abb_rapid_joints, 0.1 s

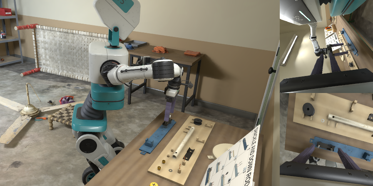R joints 121 50 -123 121 -75 73 94, 375 -213 79, -4 2 -100, -51 -86 0, 101. L joints 8 3 12 135 -82 95 53, 318 38 245, 5 -100 0, 0 0 -100, 24. Torso joints 296. Base. Camera -31 -1369 701, 18 91 -38, 98 -17 6
T_ROB_R: MoveAbsJ [120.8,50.1,-123.0,121.1,-74.9,73.1,93.6], vmax, fine, tool0;
T_ROB_R: g_MoveTo 101.2;
T_ROB_L: MoveAbsJ [8.0,2.5,11.5,134.8,-82.3,94.5,53.4], vmax, fine, tool0;
T_ROB_L: g_MoveTo 24.3;
Set_torso [296.1];
Set_base [0.0,0.0,0.0];

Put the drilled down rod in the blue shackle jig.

T_ROB_R: MoveAbsJ [123.9,54.7,-122.1,118.6,-73.0,78.4,68.2], vmax, fine, tool0;
T_ROB_R: g_MoveTo 69.3;
T_ROB_L: MoveAbsJ [8.1,2.5,11.4,134.8,-82.4,94.5,53.5], vmax, fine, tool0;
Set_base [-0.1,0.0,0.0];
